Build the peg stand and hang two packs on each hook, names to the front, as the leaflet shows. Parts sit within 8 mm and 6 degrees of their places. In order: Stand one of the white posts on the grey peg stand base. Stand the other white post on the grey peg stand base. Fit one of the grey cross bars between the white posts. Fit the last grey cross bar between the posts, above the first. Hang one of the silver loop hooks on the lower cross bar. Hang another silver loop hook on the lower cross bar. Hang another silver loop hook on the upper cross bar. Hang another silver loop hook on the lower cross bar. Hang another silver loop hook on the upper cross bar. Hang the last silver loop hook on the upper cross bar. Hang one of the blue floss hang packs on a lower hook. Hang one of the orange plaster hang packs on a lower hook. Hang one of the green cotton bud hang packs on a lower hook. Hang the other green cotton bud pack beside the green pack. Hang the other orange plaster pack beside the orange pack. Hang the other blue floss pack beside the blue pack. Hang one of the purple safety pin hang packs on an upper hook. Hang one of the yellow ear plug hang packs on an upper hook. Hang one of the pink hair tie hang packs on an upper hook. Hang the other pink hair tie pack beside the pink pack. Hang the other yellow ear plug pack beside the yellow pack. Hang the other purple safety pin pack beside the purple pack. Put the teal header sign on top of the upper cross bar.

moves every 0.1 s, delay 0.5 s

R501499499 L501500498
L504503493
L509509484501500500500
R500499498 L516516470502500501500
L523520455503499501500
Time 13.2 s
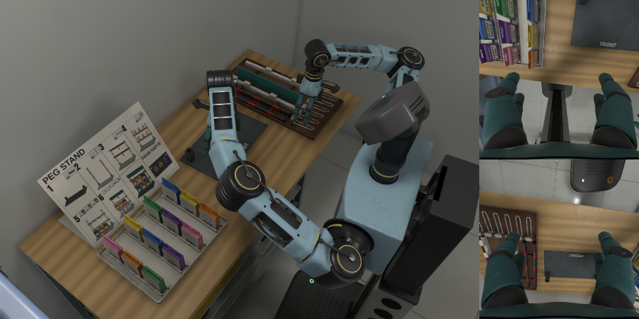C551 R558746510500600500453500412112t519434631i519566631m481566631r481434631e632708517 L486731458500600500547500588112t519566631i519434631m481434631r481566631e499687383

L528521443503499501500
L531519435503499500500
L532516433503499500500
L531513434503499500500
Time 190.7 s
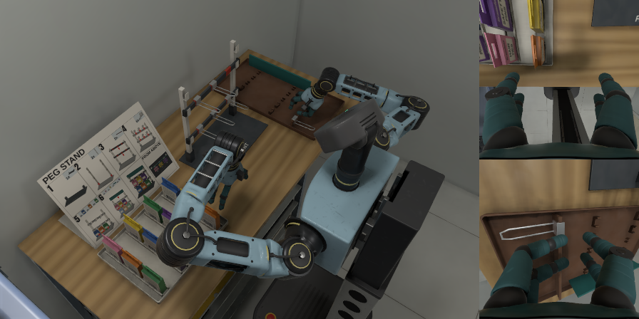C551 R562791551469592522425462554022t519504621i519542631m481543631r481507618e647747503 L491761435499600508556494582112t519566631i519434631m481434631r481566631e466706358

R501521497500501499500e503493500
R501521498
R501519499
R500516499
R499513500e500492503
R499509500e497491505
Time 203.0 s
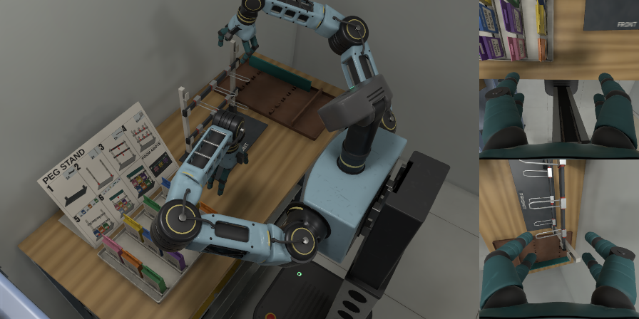C551 R495700533476595520422468554075t519454631i519546631m481546631r481454631e580676514 L491739435499600508556494582112t519566631i519434631m481434631r481566631e466685358

R501473499e498474500 L501473499e499475501
R501474499e499474500 L500474499e499474501
R501474499e499473500 L500473499e500474500
R501474499e499474500 L501474499e500474500
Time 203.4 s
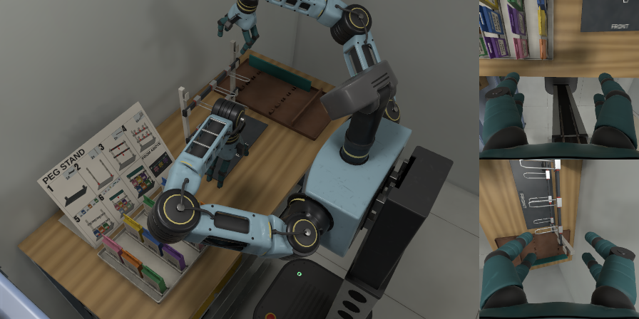C551 R495691533475595520422468554075t519454631i519546631m481546631r481454631e580667513 L491730435499600508556494582112t519566631i519434631m481434631r481566631e466676358

R501473499e498474500 L501474499e500474501
R501472499e498474500 L501473499e500474501
R501473499e498474500 L501473499e500474501
R501473499e498474500 L501473499e500474501
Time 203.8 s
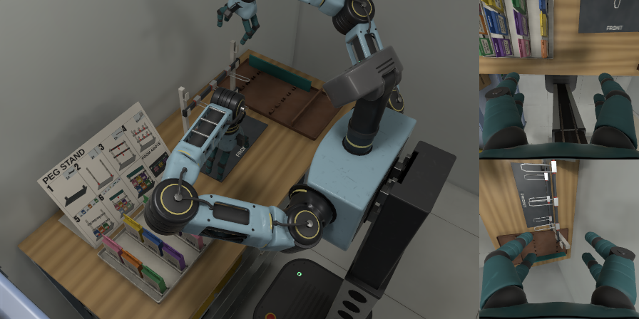C551 R495683533476595520422468554075t519454631i519546631m481546631r481454631e580658514 L491721435499600508556494582112t519566631i519434631m481434631r481566631e466668358

R501473499e498474500 L501473499e500474501
R501473499e499474500 L501474499e500474501
R501476498e499474501 L501477499e499475501
R501482498e500478501 L501482499e499478501
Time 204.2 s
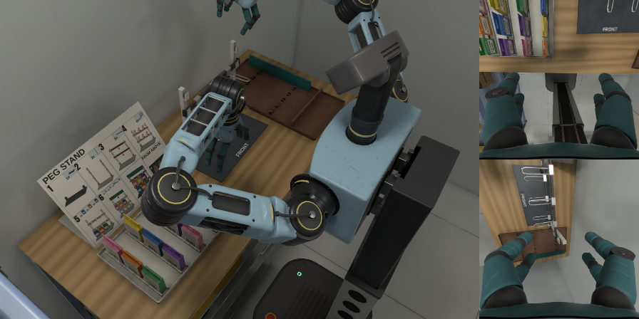C551 R495674533475595520422468554075t519454631i519546631m481546631r481454631e580649514 L491712435499600508556494582112t519566631i519434631m481434631r481566631e466659358

R501488499e500485501 L501488499e499485501
hold
hold
hold
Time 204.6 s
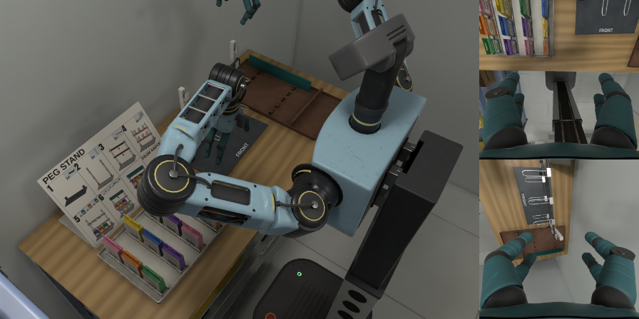C551 R495665533475595520422468554075t519454631i519546631m481546631r481454631e580640514 L491704435499600508556494582112t519566631i519434631m481434631r481566631e466650358

R500499484499500500500 L492506494499501500500t500497500i500504500m500504500r500496500
R499502469498501501500 L482516489497502500500t500488500i500512500m500512500r500488500
R498510450495502502500 L469529483495502499500t500488500i500512500m500512500r500488500
R497520437491503504500 L459540479493503498500t500489500i500511500m500511500r500489500
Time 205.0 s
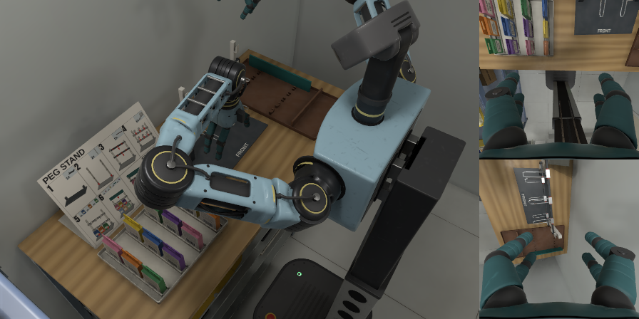C551 R495663533475595520422468554075t519454631i519546631m481546631r481454631e581637514 L491701435499600508556494583112t519566631i519434631m481434631r481566631e466646359

R496532432487502505500e507508506 L452547477493503498500t500489500i500511500m500511500r500489500
R497541432483501508500e509513510 L449550476493503499500t500489500i500511500m500511500r500489500
R498548436478499510500e512521514 L449551477495502499500t500489500i500511500m500511500r500489500
R499552439475497511500e515529518 L450552477496502500500t500489500i500511500m500511500r500489500
